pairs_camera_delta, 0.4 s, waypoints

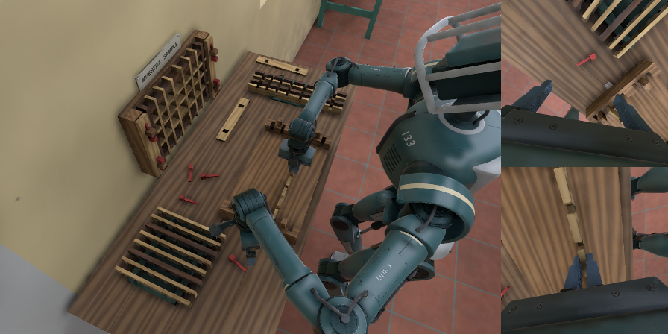R 152 7 1171, 0 56 83, 92 31 -22, 9. L -6 205 923, -1 58 81, -12 -81 58, 110. Base. Camera 1039, 1 -59 -81

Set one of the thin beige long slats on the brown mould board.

R: position x=-1 y=+4 z=+3 rotation rx=-1.0 ry=-0.4 rz=+0.3 grip=-9 | L: position x=+0 y=+0 z=+0 | base forward=+0 left=+0 turn_left=+0.0
